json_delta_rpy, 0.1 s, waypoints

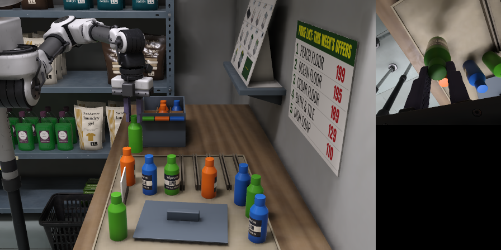R 543 70 196, 0 0 -100, 97 -24 1, 23. Base. Camera 668 -1063 587, 3 94 -34, 100 -3 1

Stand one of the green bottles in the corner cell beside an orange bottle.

{"arm": {"position": {"x": 1.2, "y": 3.6, "z": 27.5}, "rotation": {"roll": 0.0, "pitch": 0.6, "yaw": -0.1}, "grip": 0.00}, "base": {"forward": -0.1, "left": -0.1, "turn_left": 0.0}}
